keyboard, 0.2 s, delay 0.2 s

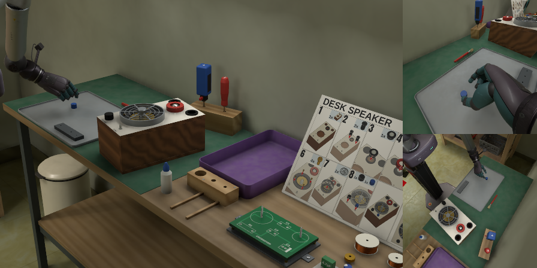R -494 755 1932, 25 79 56, 92 -1 -40, 25, tips 15 19 124, 15 75 125, 7 44 74, -10 40 66, -22 39 60. Base. Camera 821, 0 43 90, 100 -1 0

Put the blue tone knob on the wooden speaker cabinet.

> d3 f14 w5 x7 thumb 1 2 1 index 1 -2 0 middle 0 0 -1 ring 0 1 0 little 0 1 0
